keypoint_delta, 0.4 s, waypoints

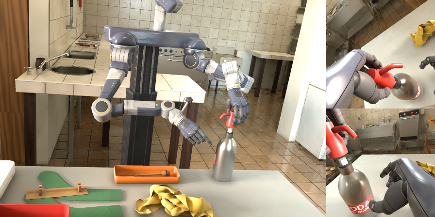R 253 528 1300, 78 63 -3, 14 -22 -97, 40, tips 15 9 124, 15 84 125, 6 44 74, -10 40 66, -21 39 60. L 349 421 1302, 1 100 1, -29 -1 96, 37, tips 15 -19 124, 21 -71 125, 4 -71 125, -12 -64 121, -28 -66 110. Base. Camera 703, 3 29 96, 99 -11 0

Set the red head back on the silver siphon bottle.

R467578482538427531532453518t500500500i500500500m500500500r500500500l499500499 L500500500504501485495501514t502471492i499518495m500511496r500500500l500500500 B500500500
